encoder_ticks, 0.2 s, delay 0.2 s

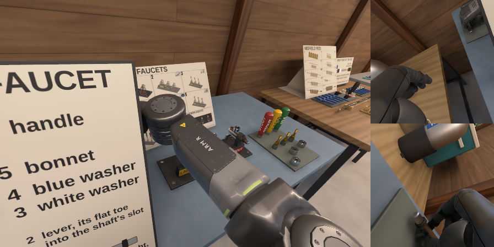R joints 102 12 -104 62 110 -22 -43, 692 69 28, 49 14 -86, 20 94 26, 0, tips 15 37 124, 17 58 126, 6 44 67, -10 40 60, -21 40 54. L joints 113 69 -50 132 97 -110 62, 341 270 236, 0 0 -100, -100 0 0, 96, tips 15 12 123, 21 -106 124, 4 -106 125, -13 -107 122, -28 -104 102. Torso joints 198. Base. Head -45 29. Camera 131 -62 440, 55 -62 -57, -69 -71 10
3206,2184,862,2750,3298,1795,1562,0,15,37,124,17,58,126,6,44,67,-10,40,60,-21,40,54,3333,2833,1483,3550,3154,802,2748,96,15,12,123,21,-106,124,4,-106,125,-13,-107,122,-28,-104,102,198,0,0,2048,1541,2377

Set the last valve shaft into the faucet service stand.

3229,2196,859,2771,3297,1786,1579,0,16,50,119,19,43,120,6,44,63,-10,41,57,-21,41,51,3333,2834,1483,3550,3154,802,2748,96,15,12,123,21,-106,124,4,-106,125,-13,-107,122,-28,-104,102,198,0,0,2048,1542,2376
